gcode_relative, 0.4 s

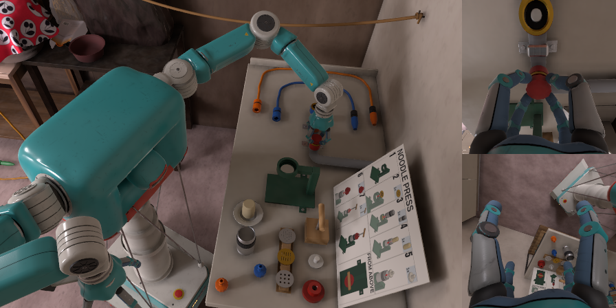R 328 -329 376, 0 0 -100, 0 100 0, 126, tips 0 -73 123, 72 0 123, 0 72 123, -72 0 123. L 449 514 93, 1 0 -100, 40 92 0, 33, tips 0 23 123, 24 0 123, 0 -24 123, -24 0 123. Base. Camera 659 -439 1147, -32 54 -78, 85 52 1

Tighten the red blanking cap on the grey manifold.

T2 G91 G1 X0.1 Y-0.9 Z0.1 A0.4 B0.0 C-49.4 S17.5
T2 M100 (thumb) 0.0 -2.1 -1.1
T2 M100 (index) -3.8 0.0 -2.3
T2 M100 (middle) 0.0 5.1 -2.6
T2 M100 (ring) 4.7 0.0 -2.7
